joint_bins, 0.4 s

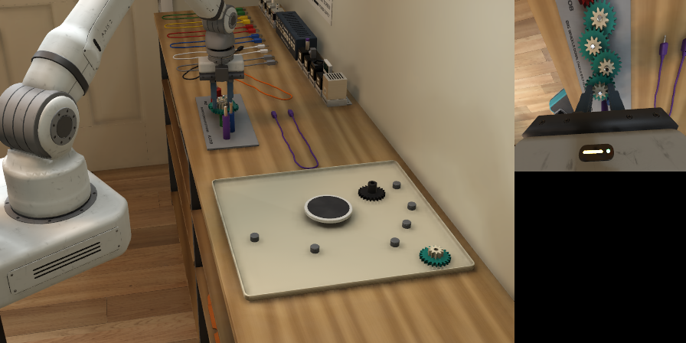R joints -23 52 80 1 48 147, 646 255 73, 0 1 -100, 83 -56 0, 27. Torso joints 580. Base. Camera -367 -1116 837, 55 67 -49, 77 -64 -1

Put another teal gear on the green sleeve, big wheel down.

128 129 128 128 127 130 98 128 128 128 128
